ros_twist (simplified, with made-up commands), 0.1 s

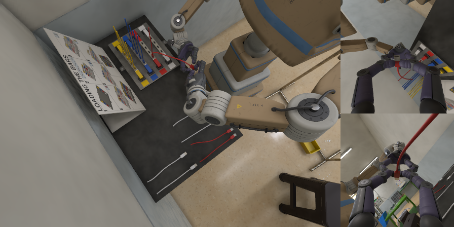R 402 28 212, 24 84 49, 63 25 -74, 22, tips 0 -20 146, 0 19 147. L 396 45 213, -40 -76 -51, 60 20 -77, 8, tips 0 12 130, 0 -12 131. Base. Camera 629 321 860, -11 -22 -97, -91 42 0

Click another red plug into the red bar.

right_twist: {linear: {x: 0.000, y: 0.000, z: 0.000}, angular: {x: 0.00, y: 0.00, z: 0.00}}
right_gripper: {position: 0.015}
right_thumb: {thumb_x: 0.000, thumb_y: 0.015, thumb_z: 0.000}
right_index: {index_x: 0.000, index_y: -0.016, index_z: 0.000}
left_twist: {linear: {x: 0.000, y: 0.000, z: 0.000}, angular: {x: 0.00, y: 0.00, z: 0.00}}
left_gripper: {position: 0.000}
left_thumb: {thumb_x: 0.000, thumb_y: 0.000, thumb_z: 0.000}
left_index: {index_x: 0.000, index_y: 0.000, index_z: 0.000}
cmd_vel: {linear: {x: 0.000, y: 0.000}, angular: {z: 0.00}}
